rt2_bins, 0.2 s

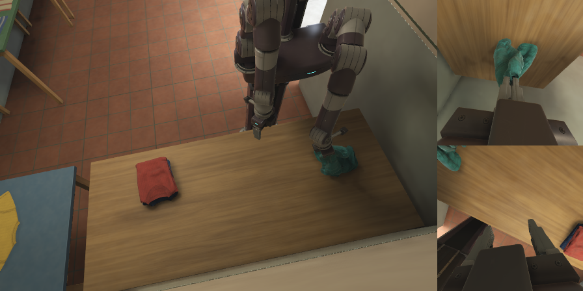R 344 -193 1186, 7 6 -100, 65 -76 0, 70. L 452 92 1064, 0 44 -90, -100 -1 0, 5. Base. Camera 813 -404 2073, -44 1 -90, 18 98 -7

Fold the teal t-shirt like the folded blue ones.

0 128 128 128 128 128 128 66 139 119 155 112 119 128 243 128 128 128
